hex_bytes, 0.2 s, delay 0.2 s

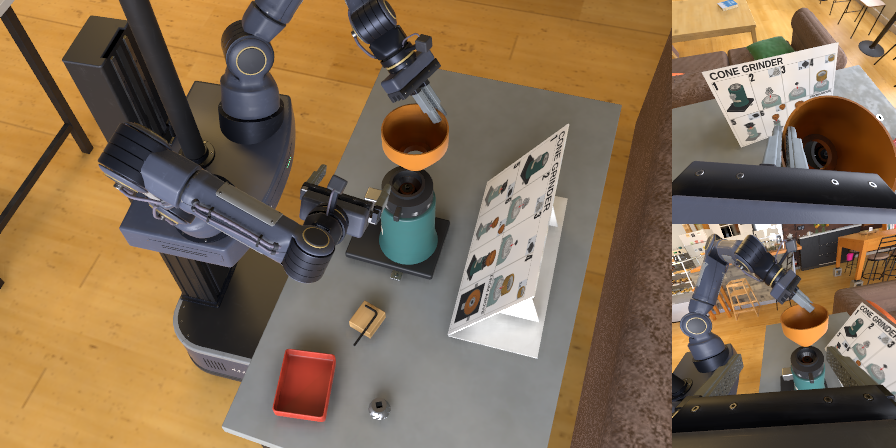R -66 1063 772, 29 39 87, 93 9 -35, 110. L 98 1140 983, 52 71 -48, -68 1 -73, 6. Base. Camera 1503, -8 84 54, 100 9 0

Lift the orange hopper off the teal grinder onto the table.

8008008008008008000007805C97C888F80276CFFF800800800
